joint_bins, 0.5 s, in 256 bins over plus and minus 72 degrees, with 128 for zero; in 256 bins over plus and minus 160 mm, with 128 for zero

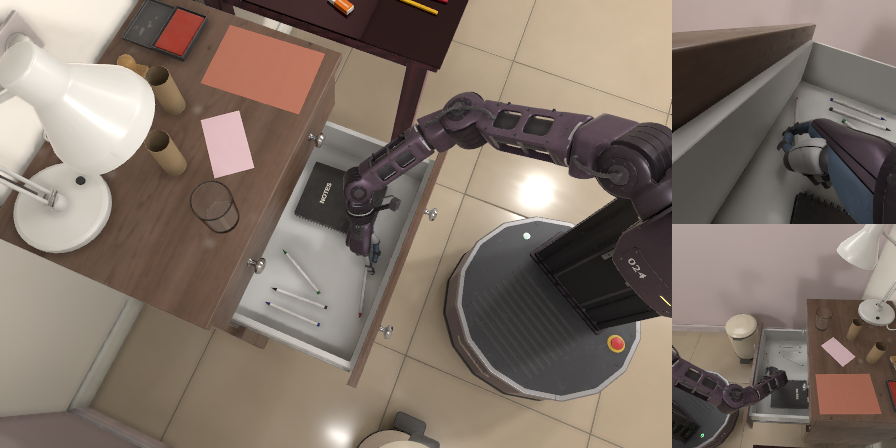R joints 14 56 -37 61 111 -57 -54, 367 -356 494, -33 28 -90, 83 54 -14, 0, tips 28 66 79, 24 92 103, 4 34 53, -8 31 49, -18 31 46. Torso joints 469. Camera 618 -151 1657, -17 -26 -95, -83 56 0

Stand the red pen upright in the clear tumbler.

129 126 131 122 130 132 134 0 128 128 128 128 126 129 128 128 128 128 128 128 128 128 128 128
